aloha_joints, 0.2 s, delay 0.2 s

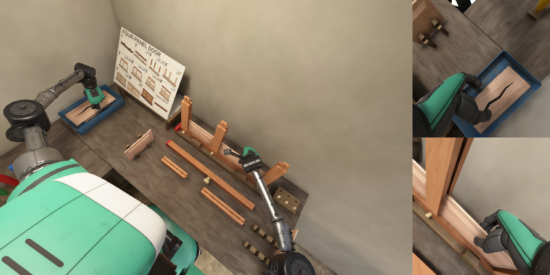R joints 81 45 -87 96 55 -59 48, 575 -133 151, -2 1 -100, 98 20 -2, 8, tips 19 37 124, 21 62 125, 4 58 123, -10 40 67, -21 39 60. L joints 85 79 -97 56 90 -81 -121, 359 708 124, 0 66 -75, 21 73 64, 51, tips 15 -14 124, 23 -80 125, 7 -79 125, -10 -40 66, -22 -39 60. Torso joints 306. Base. Camera 139 -117 964, 45 21 -87, 59 -80 12
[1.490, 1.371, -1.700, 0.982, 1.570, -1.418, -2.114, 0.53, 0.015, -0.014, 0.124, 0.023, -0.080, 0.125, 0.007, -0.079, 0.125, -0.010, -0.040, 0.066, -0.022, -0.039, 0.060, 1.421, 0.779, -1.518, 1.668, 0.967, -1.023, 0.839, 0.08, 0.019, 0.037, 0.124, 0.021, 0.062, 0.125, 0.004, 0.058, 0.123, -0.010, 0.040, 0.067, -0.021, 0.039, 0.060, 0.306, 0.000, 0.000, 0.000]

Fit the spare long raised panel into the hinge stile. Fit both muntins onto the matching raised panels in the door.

[1.495, 1.382, -1.692, 1.016, 1.571, -1.424, -2.076, 0.51, 0.015, -0.016, 0.124, 0.023, -0.079, 0.125, 0.007, -0.079, 0.125, -0.010, -0.040, 0.066, -0.021, -0.039, 0.060, 1.419, 0.781, -1.519, 1.670, 0.964, -1.022, 0.842, 0.00, 0.019, 0.049, 0.120, 0.021, 0.055, 0.123, 0.004, 0.053, 0.121, -0.010, 0.040, 0.067, -0.021, 0.039, 0.060, 0.306, 0.000, 0.000, 0.000]
